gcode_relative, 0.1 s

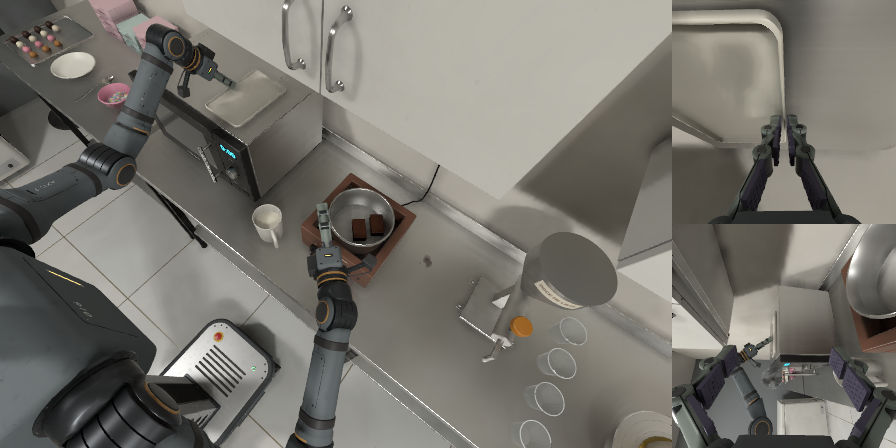R 545 -174 1217, 71 69 -15, -4 -18 -98, 106. L 742 352 1197, 59 -2 -81, 0 100 -3, 7. Camera 262 -368 1860, 40 23 -89, 60 -79 7

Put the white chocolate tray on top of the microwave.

T2 G91 G1 X0.0 Y0.0 Z0.0 A0.0 B0.0 C0.0 S25.9
